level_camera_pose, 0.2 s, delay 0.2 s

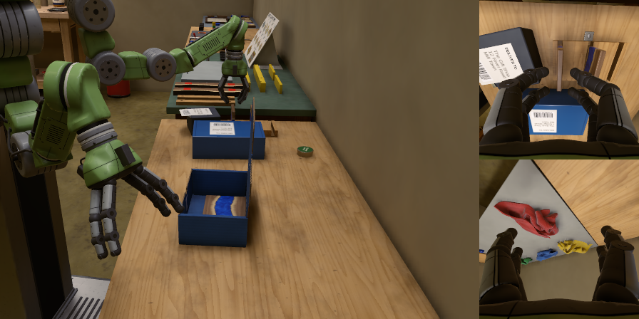R -146 409 606, 45 85 -28, 53 0 85, 126, tips 18 -74 147, 18 74 147, -18 74 147, -18 -74 147. L -5 472 1563, 0 100 0, 100 0 6, 32, tips 18 24 146, 18 -24 146, -18 -24 146, -18 23 146. Base. Camera 603, 2 42 91, 100 -4 0
R463602401545585472553500585126t500500500i500500500m500500500r500500500 L499618641500600500600500506032t500500500i500500500m500500500r500500500 B500500500

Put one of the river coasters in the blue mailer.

Ri500499500m500499500r500501500 L499626641500600500600500507032i500501500m500501500r500499500
